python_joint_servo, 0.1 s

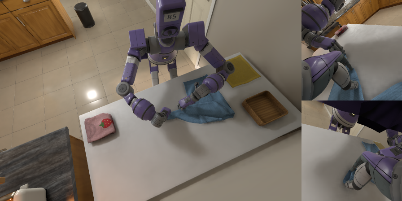R joints 105 29 -80 74 112 -95 -100, 490 -90 825, 0 0 -100, -81 58 0, 21, tips 15 22 125, 15 72 125, 6 44 74, -10 40 66. L joints 77 44 -53 115 78 -71 -25, 439 62 823, 1 0 -100, -14 99 0, 24, tips 15 -20 124, 16 -74 125, 6 -43 74, -10 -40 66. Torso joints 352. Base. Camera 888 -149 1833, -47 -2 -88, 13 99 -9
right.servo_j([1.836, 0.501, -1.393, 1.284, 1.952, -1.649, -1.739])
right.gripper.move(0.021)
right.move_thumb(0.015, 0.022, 0.125)
right.move_index(0.015, 0.072, 0.125)
right.move_middle(0.006, 0.044, 0.074)
right.move_ring(-0.010, 0.040, 0.066)
left.servo_j([1.352, 0.761, -0.928, 2.007, 1.361, -1.234, -0.442])
left.gripper.move(0.024)
left.move_thumb(0.015, -0.020, 0.124)
left.move_index(0.016, -0.074, 0.125)
left.move_middle(0.006, -0.043, 0.074)
left.move_ring(-0.010, -0.040, 0.066)
torso.move(0.352)
base.move(0.000, 0.000, 0.000)

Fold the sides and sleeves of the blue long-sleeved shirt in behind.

right.servo_j([1.831, 0.521, -1.406, 1.304, 1.964, -1.611, -1.709])
right.gripper.move(0.020)
right.move_thumb(0.015, 0.023, 0.125)
right.move_index(0.015, 0.071, 0.125)
right.move_middle(0.006, 0.043, 0.074)
right.move_ring(-0.010, 0.040, 0.067)
left.servo_j([1.344, 0.765, -0.929, 2.004, 1.360, -1.228, -0.449])
left.move_index(0.015, -0.073, 0.125)
torso.move(0.354)
